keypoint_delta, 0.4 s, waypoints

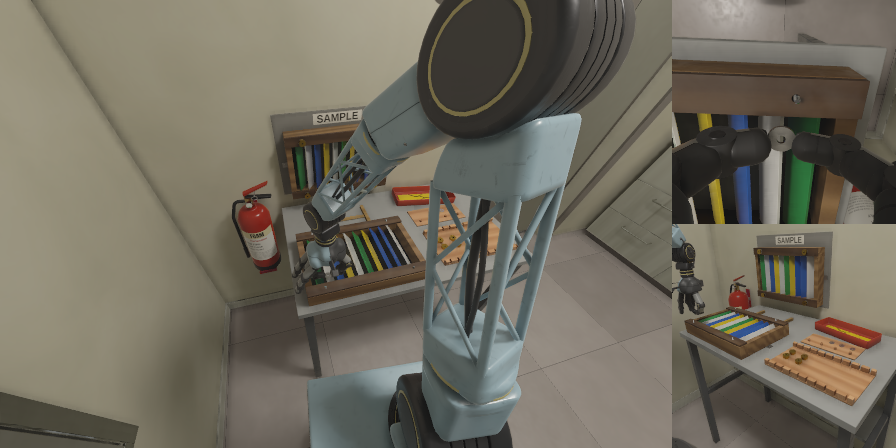R -28 691 463, 0 100 0, -97 1 -24, 14, tips 0 -22 158, 30 100 173, 0 16 161, -30 103 173. Base. Camera 796, 0 70 71, 100 0 0

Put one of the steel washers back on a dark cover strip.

R490517490484500495512499502t500504498i500500500m500494497r500500500 B500500500
